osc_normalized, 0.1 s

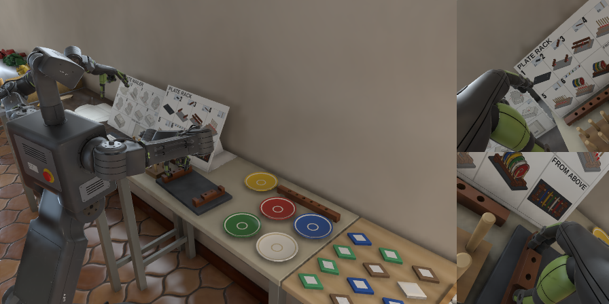R 489 -18 46, 1 0 -100, 97 -24 1, 64, tips 15 7 125, 24 86 126, 6 85 125, -10 43 56, -22 41 51. L 478 291 347, 17 -5 -98, -95 25 -18, 96, tips 15 12 123, 23 -106 124, 6 -106 125, -10 -40 66, -21 -39 60. Base. Camera -599 -1135 998, 69 53 -49, 59 -80 -3

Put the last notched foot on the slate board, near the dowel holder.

[-0.001, 0.000, 0.050, 0.000, 0.000, 0.000, -0.55, 0.000, 0.000, 0.000, 0.000, 0.000, 0.000, 0.000, 0.000, 0.000, 0.000, 0.011, 0.009, 0.000, 0.000, 0.000, 0.000, 0.000, 0.000, 0.000, 0.000, 0.000, -1.00, 0.000, 0.000, 0.000, 0.000, 0.000, 0.000, 0.000, 0.000, 0.000, 0.000, 0.000, 0.000, 0.000, 0.000, 0.000, 0.000, 0.000, 0.000]
